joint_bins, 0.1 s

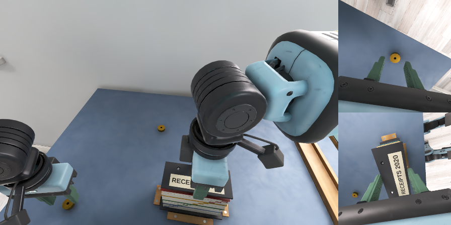R joints 136 26 -95 124 102 -83 15, 373 -63 897, -1 2 -100, -99 15 1, 58. L joints 112 65 -88 137 82 -88 77, 363 256 806, 0 0 -100, -8 100 0, 45. Torso joints 325. Base. Head 0 44. Camera 222 0 1230, 72 0 -69, 0 -100 0

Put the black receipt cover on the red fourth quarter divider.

128 128 128 128 128 128 128 119 128 128 128 128 128 128 128 104 128 128 128 128 128 128
